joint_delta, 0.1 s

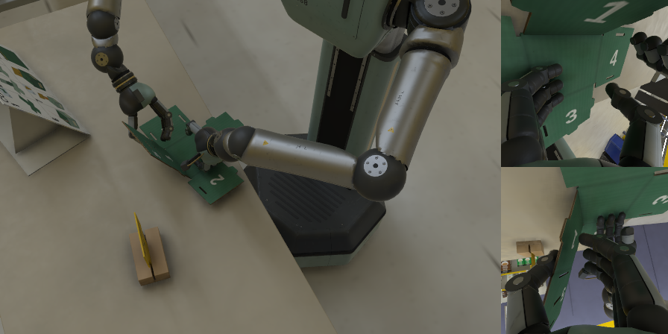R joints 93 65 -123 105 -22 31 -32, 495 -188 88, 7 79 -61, -98 16 10, 29, tips 0 -41 145, 23 2 145, 0 5 145, -23 5 145. L joints 74 22 -99 98 -41 2 -119, 436 -129 42, -11 -64 -76, -13 -75 65, 59, tips 0 39 145, 23 -37 147, 0 -37 147, -23 -38 147. Torso joints 729. Camera 937 495 1198, -40 -35 -85, -66 75 0

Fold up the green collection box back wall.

R501501500500498501501471t500525494i500489494m500490495r500490495 L490502495492508501490512t500500500i500487501m500489500r500490500 T499
